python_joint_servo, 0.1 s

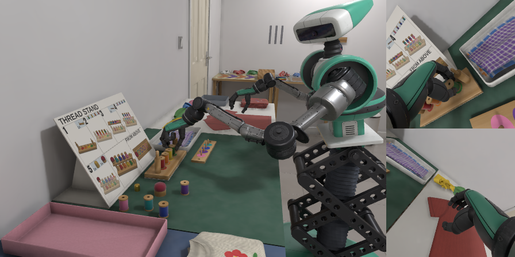R joints -9 48 16 144 28 -70 34, 450 -293 113, 27 -1 -96, 96 -5 27, 47, tips 14 16 124, 21 78 125, 4 78 125, -13 78 122, -28 80 110. L joints 58 34 -43 88 29 -68 32, 667 196 56, 10 4 -99, -99 5 -10, 17, tips 16 -31 124, 23 -62 125, 6 -65 125, -10 -43 56, -22 -42 51. Torso joints 185. Base. Camera 331 1307 496, 21 -93 -30, -97 -22 1
right.servo_j([-0.157, 0.834, 0.277, 2.506, 0.491, -1.230, 0.593])
right.gripper.move(0.047)
right.move_thumb(0.014, 0.016, 0.124)
right.move_index(0.021, 0.078, 0.125)
right.move_middle(0.004, 0.078, 0.125)
right.move_ring(-0.013, 0.078, 0.122)
right.move_little(-0.028, 0.080, 0.110)
left.servo_j([1.004, 0.600, -0.750, 1.536, 0.508, -1.190, 0.561])
left.gripper.move(0.017)
left.move_thumb(0.016, -0.031, 0.124)
left.move_index(0.023, -0.062, 0.125)
left.move_middle(0.006, -0.065, 0.125)
left.move_ring(-0.010, -0.043, 0.056)
left.move_little(-0.022, -0.042, 0.051)
torso.move(0.185)
base.move(0.000, 0.000, 0.000)

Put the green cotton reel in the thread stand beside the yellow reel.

right.servo_j([-0.155, 0.835, 0.275, 2.505, 0.491, -1.231, 0.594])
right.move_thumb(0.015, 0.016, 0.124)
right.move_ring(-0.012, 0.079, 0.122)
right.move_little(-0.028, 0.079, 0.110)
left.servo_j([1.003, 0.599, -0.751, 1.533, 0.507, -1.187, 0.560])
left.gripper.move(0.004)
left.move_thumb(0.017, -0.031, 0.124)
left.move_index(0.023, -0.061, 0.125)
left.move_middle(0.006, -0.064, 0.125)
